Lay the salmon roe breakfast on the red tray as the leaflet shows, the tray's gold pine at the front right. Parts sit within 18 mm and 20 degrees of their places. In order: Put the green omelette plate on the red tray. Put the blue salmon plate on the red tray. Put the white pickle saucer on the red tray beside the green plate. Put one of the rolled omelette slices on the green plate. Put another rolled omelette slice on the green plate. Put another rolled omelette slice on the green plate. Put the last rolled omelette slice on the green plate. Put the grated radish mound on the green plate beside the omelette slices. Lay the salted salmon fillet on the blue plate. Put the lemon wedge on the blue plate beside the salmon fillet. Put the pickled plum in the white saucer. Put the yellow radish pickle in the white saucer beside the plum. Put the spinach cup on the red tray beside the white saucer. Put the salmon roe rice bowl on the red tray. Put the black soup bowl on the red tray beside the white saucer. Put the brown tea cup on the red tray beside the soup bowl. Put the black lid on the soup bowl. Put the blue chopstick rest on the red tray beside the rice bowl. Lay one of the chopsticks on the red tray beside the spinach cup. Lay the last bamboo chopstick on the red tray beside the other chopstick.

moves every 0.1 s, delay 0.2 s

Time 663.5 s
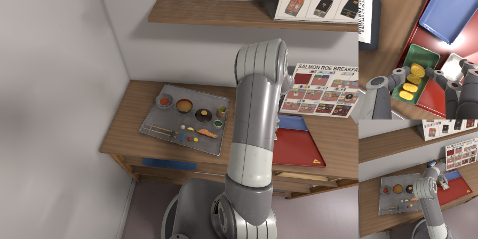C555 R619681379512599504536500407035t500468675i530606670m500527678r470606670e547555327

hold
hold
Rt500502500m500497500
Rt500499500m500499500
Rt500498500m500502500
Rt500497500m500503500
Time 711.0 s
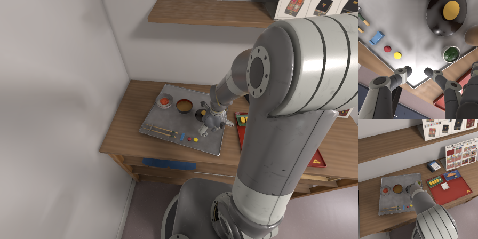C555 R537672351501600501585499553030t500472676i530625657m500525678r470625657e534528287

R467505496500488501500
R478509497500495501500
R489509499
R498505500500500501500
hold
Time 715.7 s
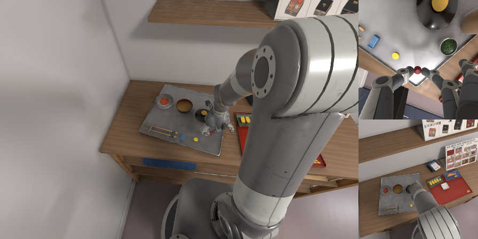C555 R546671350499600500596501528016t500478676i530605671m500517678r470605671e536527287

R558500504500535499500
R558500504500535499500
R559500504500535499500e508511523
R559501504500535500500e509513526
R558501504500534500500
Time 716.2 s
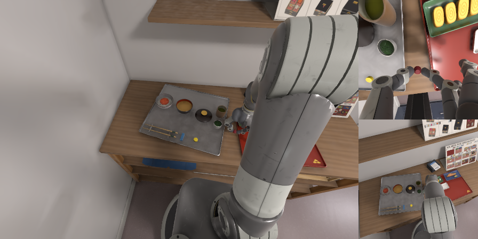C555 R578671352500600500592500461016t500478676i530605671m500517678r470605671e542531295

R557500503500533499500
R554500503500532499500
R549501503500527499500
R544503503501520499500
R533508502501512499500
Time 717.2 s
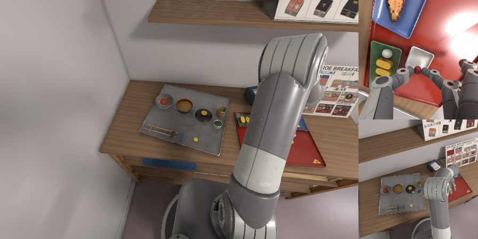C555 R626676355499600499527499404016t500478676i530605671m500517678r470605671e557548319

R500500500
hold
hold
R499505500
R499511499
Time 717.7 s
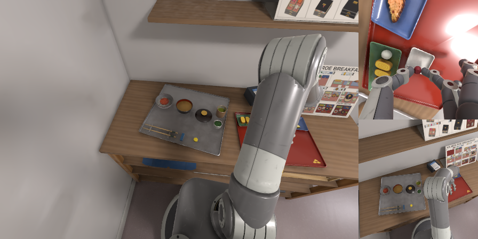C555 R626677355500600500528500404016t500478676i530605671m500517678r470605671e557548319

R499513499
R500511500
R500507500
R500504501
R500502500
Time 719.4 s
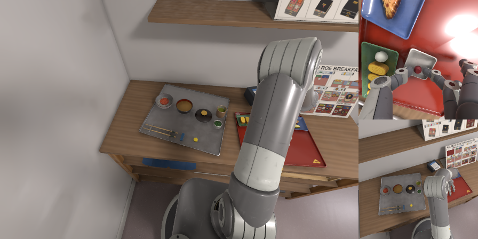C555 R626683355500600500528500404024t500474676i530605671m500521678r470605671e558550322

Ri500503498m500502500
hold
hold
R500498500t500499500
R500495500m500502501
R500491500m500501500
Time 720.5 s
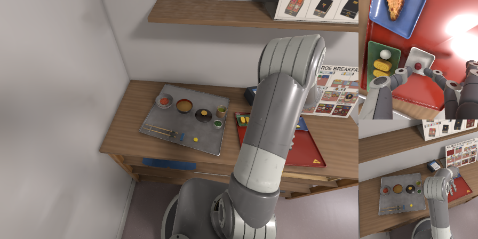C555 R626678355500600500528500404027t500473676i530618662m500524678r470619662e557548319

hold
Ri500501499
hold
R500497500t500494500m500507500
R499492500
R491488499
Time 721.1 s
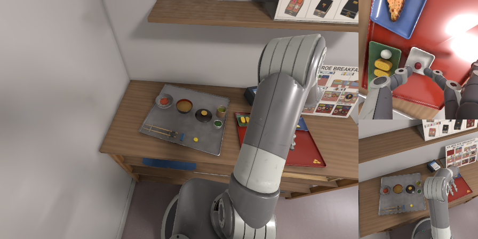C555 R626678355500600500528500404027t500473676i530624657m500524678r470624657e557548319

R478488498500498500500
R464491497500494500500
R453496497500488500500
R446499496500482500500
R441500495500480500500
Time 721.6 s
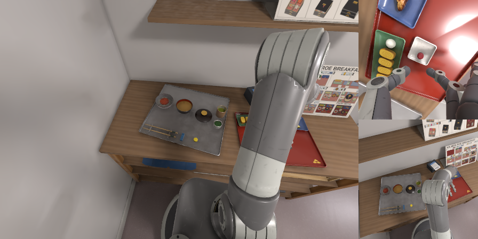C555 R617673354500600500532500405040t500468676i530624657m500531678r470624657e551542314

R438500495499479500500
R438500495499478501500r500500499
R439500495499478501500
R439500495500479501500r500501499
R439500495500479501500r500503497
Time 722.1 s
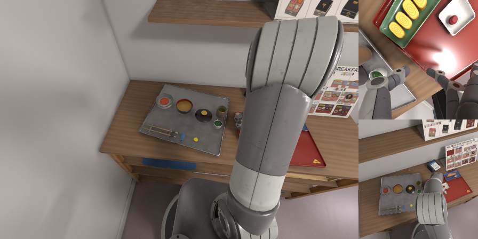C555 R584672352500600500565500424040t500468676i530624657m500531678r470624658e539533299

R439500495499479500500r500503497
R439500495499479500500r500505496
R439500495500478501500r500503497
R443500495500481501500
R449499496500485501500r500504496
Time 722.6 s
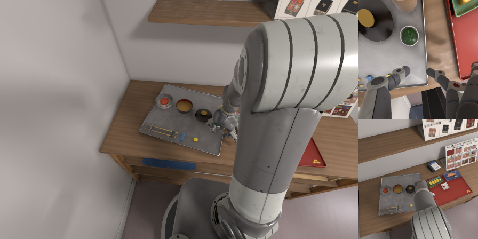C555 R550672350501600500591499458040t500468676i530624657m500531678r470620661e531528288

R460503497500489501500r500503497
R473508498500494501500
R484510499
R494507500r500503497
hold
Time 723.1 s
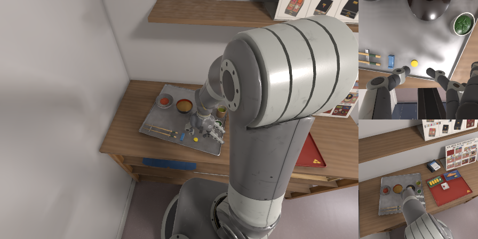C555 R525674348501600500598499483040t500468676i530624657m500531678r470620661e525528285

Rr500503497
Rr500506495
hold
R500501500r500507493
R500503500r500503497
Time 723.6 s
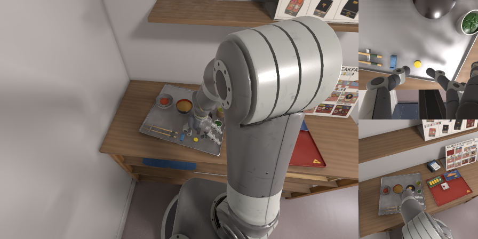C555 R523676348500600500598500482040t500468676i530624657m500531678r470619662e524529286

R500506500r500502498
R500512499r500504496
R500517499
R500518500r500504496
R500515500r500503497
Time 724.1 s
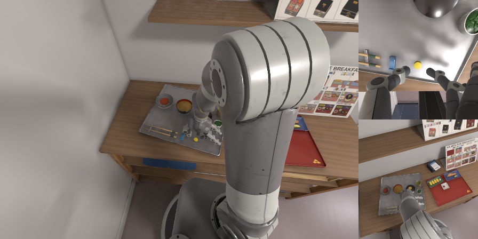C555 R523679348500600500598500482040t500468676i530624657m500531678r470622660e522530289

R500511500
R500506500r500503497
Rr500503497
Rm500500501
R500504500
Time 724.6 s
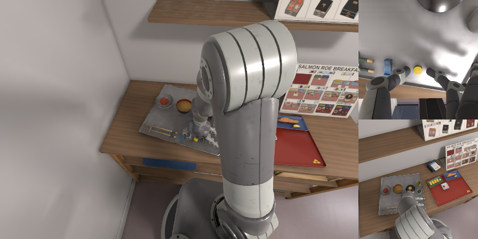C555 R523686348500600500598500482039t500468676i530624657m500531677r470621660e520533295

Rt500499500r500503497
hold
Rt500508501m500493501r500504496
Rt500511501m500489501
Rt500511500
Rt500503499m500497499
R502504499t500506498i500495504m500494498r500502498
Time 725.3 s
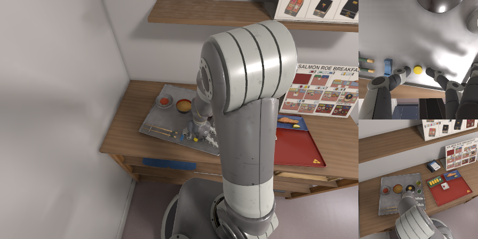C555 R522685348500600500598500482033t500471676i530624657m500527678r470620661e520533295

Rt500506498i500493506m500494498r500499501
Rt500506499i500493506r500497502
Ri500492506r500497502
Ri500492506r500497502
Ri500492505r500494504
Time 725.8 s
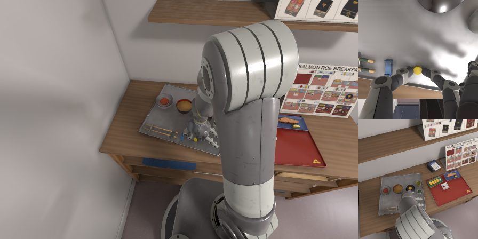C555 R522686348499600500598501482019t500477675i530619662m500519677r470617663e521533295

Ri500493505r500494504
R502501499i500494503r500494504
R502496499i500496502r500495503
R505488500
R511479501r500497502
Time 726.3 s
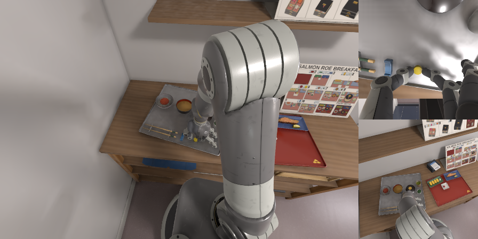C555 R523686348499600500598501482019t500477675i530608670m500519677r470610668e521533294

R524477502500504500500
R540483503499509500500
R552490504499514500500
R557496504500518499500
R559499504500519499500
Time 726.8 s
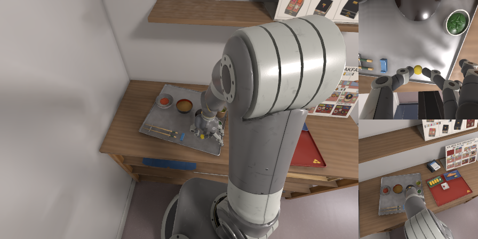C555 R534676348500600500597501476019t500478675i530605671m500519677r470606671e527529288

R560500505500519500500
R560500505500519500500
R560501504500519499500
R559500504500519499500
R559500504500519499500
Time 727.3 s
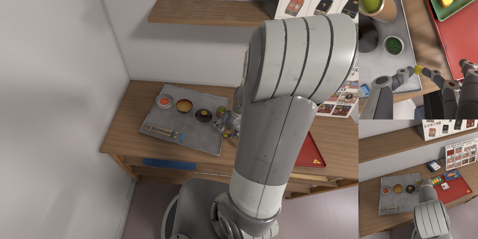C555 R567675350499600500582501443019t500478675i530605671m500519677r470606671e535531295

R560500505500520499500
R560500505500520499500
R559500504500519499500
R559500504500518499500
R555500504501517500500
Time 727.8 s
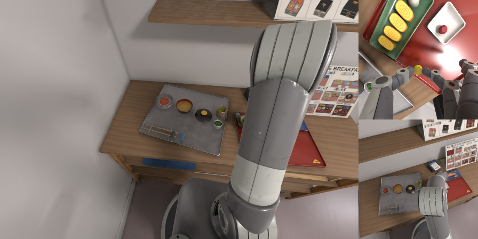C555 R600675353500600500555500416019t500478675i530605671m500519677r470606671e545538308

R549500504501514500500
R540501502500509499500
R529503502500504499500
R517505502
R507504500
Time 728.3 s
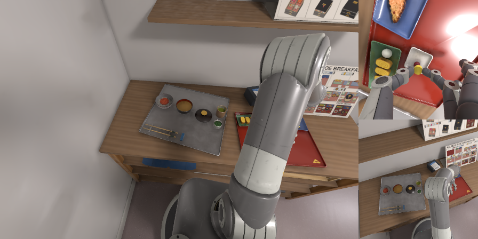C555 R628675355499600499529499404019t500478675i530605670m500519677r470606671e558548319

R501502500
hold
hold
R500502500500498500500
R500505500500495500500
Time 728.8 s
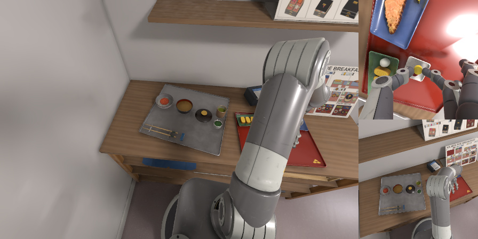C555 R633677355500600500528500404019t500478675i530605670m500519677r470606671e561550321

R500508500500493500500
R499509500500494500500
R499509500501496500500
R499508500
R500506500
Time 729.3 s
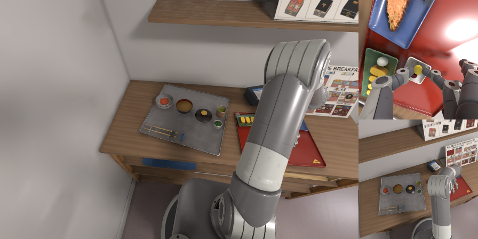C555 R633680355500600499536500407019t500478675i530605670m500519677r470606671e563551321

hold
R500501500
hold
hold
hold
Rt500502500m500498500
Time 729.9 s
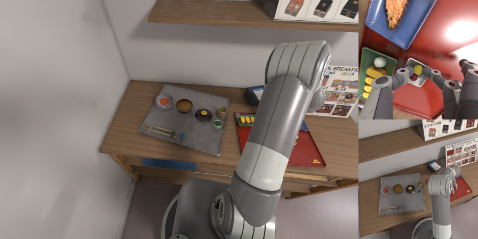C555 R633683355500600500538500407019t500478675i530605670m500519677r470606671e564552322

Rt500501500m500499500
Rt500498500m500501500
Rt500497500m500503500
Rt500496500m500504500
hold
Rm500503500
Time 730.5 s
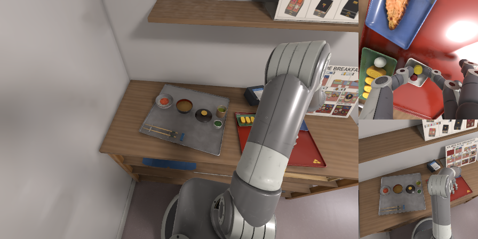C555 R633683355500600500538500407022t500476676i530605670m500521678r470606671e564552322

Rt500498500
Rt500498500
hold
Rt500498500
R500499500
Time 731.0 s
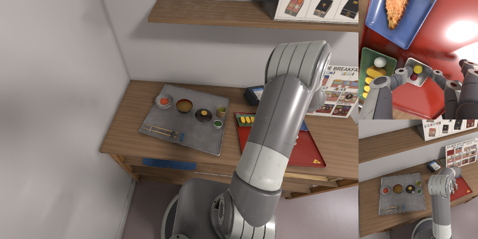C555 R633683355500600500538500407027t500474675i530605670m500524677r470606671e564552322

Rt500498500
R500500500
R500499500
R500495500m500499500
R500490500i500501499m500499500r500501499
R500486500i500510494m500501500r500510493
R500488500i500512492r500514490
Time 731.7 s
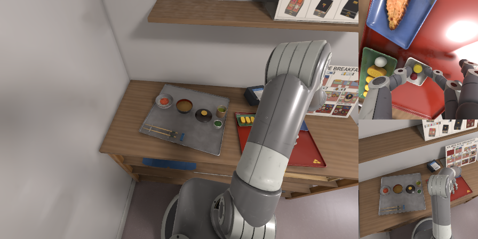C555 R633682355500600500538500407029t500472675i530605670m500524677r470606671e563551321

R500493500i500512492r500514490
R500497500i500510492r500510492
Ri500508494m500501501r500506495
hold
Rr500502498
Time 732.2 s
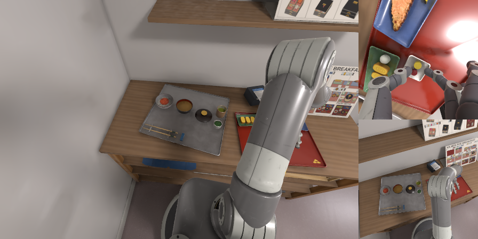C555 R633677355500600500538500407030t500472675i530619661m500525677r470621660e562549319

hold
Rt500497502i500498501m500503501r500499501
Rt500482506i500491507m500518504r500491507
Rt500458506i500480514m500535504r500479515
Rt500443500i500473517m500550501r500473517
Rt500452496i500475514m500548496r500475514
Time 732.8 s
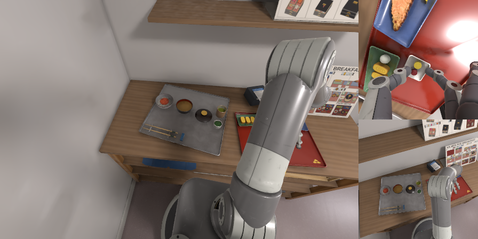C555 R633677355500600500538500407040t500468677i530621660m500531680r470622659e562549319

Rt500469494
Rt500486495
Rt500494497
Rt500498498
R500498500t500507499i500491500m500492499r500491500
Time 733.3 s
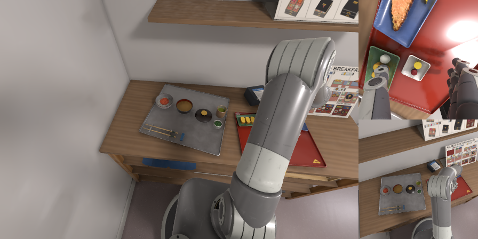C555 R633677355500600500538500407152t500410678i530592678m500589679r470592678e562549319

R500496500t500511499i500487500m500489499r500488500
R499493500t500511500i500489500m500490500r500489500
R497490501t500509499i500489499m500489499r500489499
R491489502499499500500t500508500i500489500m500488500r500489500
R484490503499495500500t500507500i500489500m500489500r500489500
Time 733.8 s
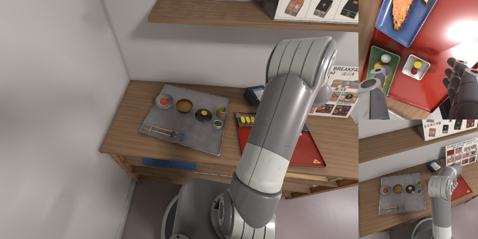C555 R633675355500600500538501407138t500418676i530579678m500579678r470579678e561548318

R478492505500491500500t500506500i500488500m500488500r500488500
R474496505500487500500t500507500i500488500m500488500r500488500
R471498506500483500500t500507500i500488500m500488500r500488500
R467499507500481500500t500509499i500488500m500488500r500488500
R464499508500479500500t500509499i500490500m500490500r500489500
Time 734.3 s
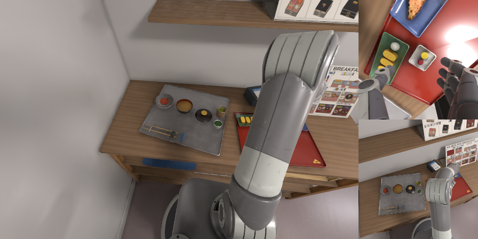C555 R623671357500600500550500413110t500428676i530562678m500561678r470562678e556543314

R461500508500478500500t500510500i500495500m500495500r500495500
R461501508499478500500t500511500i500496500m500496500r500496500
R460500508499478500500t500511500i500498500m500498500
R461500508500478501500t500499500i500499500m500499500r500499500
R462500508500480501500t500502500i500497500m500497500r500497500
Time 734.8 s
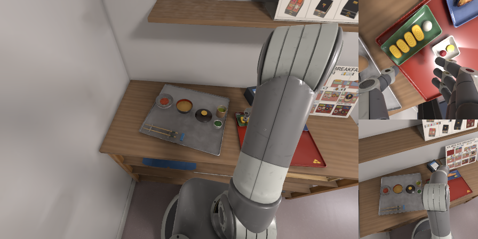C555 R603670362500600500580500440086t500440676i530549678m500549678r470549678e548538308

R462500508500485500500t500505500i500499500m500499500r500499500
R460500508500493500500t500505500
R461500508t500505500r500501500
R462500508500500501500t500502500i500499500m500499500r500499500
R464500508t500502500i500501500m500501500r500501500
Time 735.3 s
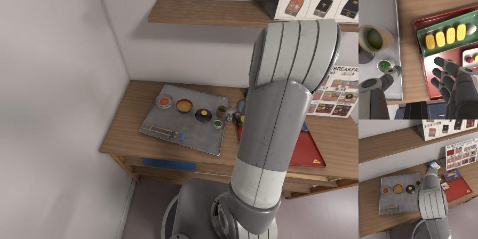C555 R581671366501600500595499468076t500447676i530547678m500547678r470547678e541535304

R467499507
R472500506
R477502505
R483505504
R490507502
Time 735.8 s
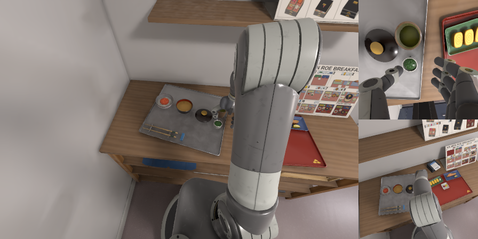C555 R562670370500600500595500468075t500449676i530548678m500548678r470547678e534535303

R496507501
R499504500
hold
hold
R500504500
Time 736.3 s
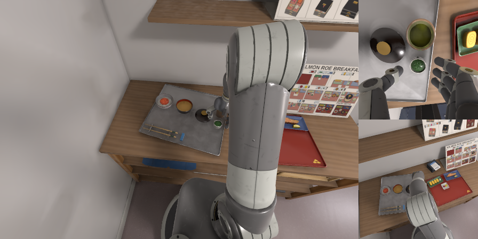C555 R557673371500600500595500468075t500450676i530548678m500548678r470548678e532536304

R500510500
R500515499
R500518499
R500516500
R501512500
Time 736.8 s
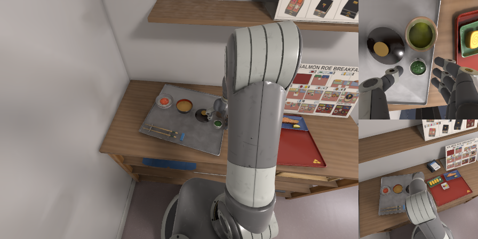C555 R557677371500600500595500468075t500450676i530548678m500548678r470548678e532538307

R500508499
R500504499
R500501500
hold
hold
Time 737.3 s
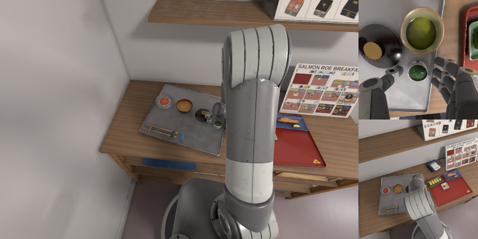C555 R557684371500600500595500468075t500450676i530548678m500548678r470548678e532540311

Rt500508500i500492500m500492500r500492500
Rt500512500i500488500m500488500r500488500
Rt500512500i500488500m500488500r500488500
Rt500512500i500493500m500498500r500500499
Rt500500499i500499499r500499499
Rt500501499i500498499m500498499r500498499
Rt500502499i500496499m500496499r500495500
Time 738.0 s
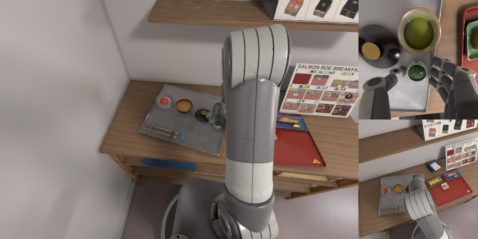C555 R557683371500600500595500468056t500461676i530540679m500541679r470541678e531540311

Rt500504499i500495499m500495499
hold
hold
hold
hold
